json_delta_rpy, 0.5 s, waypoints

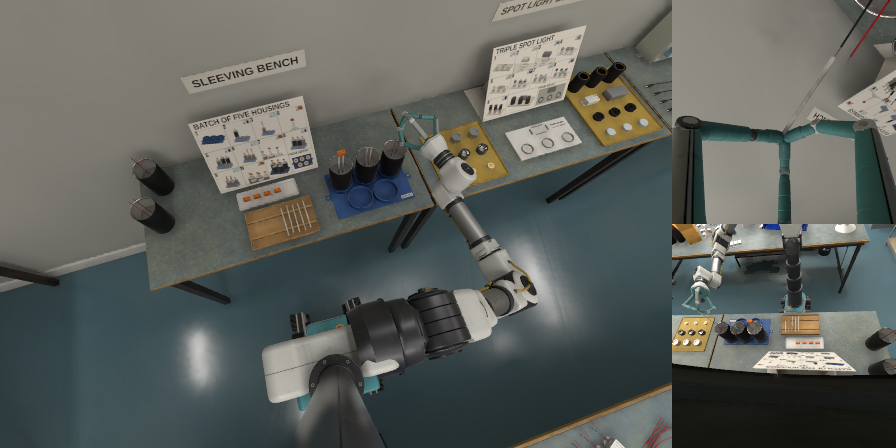R 676 -403 338, 94 33 4, -33 94 0, 0, tips 0 -7 166, 5 4 167, -5 4 168. Base. Camera 34 -25 1158, 35 -8 -93, -24 -97 -1

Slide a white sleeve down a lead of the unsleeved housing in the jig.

{"arm": {"position": {"x": -2.0, "y": -0.1, "z": -57.8}, "thumb": {"thumb_x": 0.0, "thumb_y": 2.7, "thumb_z": -1.0}, "index": {"index_x": -3.6, "index_y": -2.6, "index_z": -2.4}, "middle": {"middle_x": 3.8, "middle_y": -2.9, "middle_z": -3.1}}, "base": {"forward": 0.0, "left": -0.1, "turn_left": 0.0}}
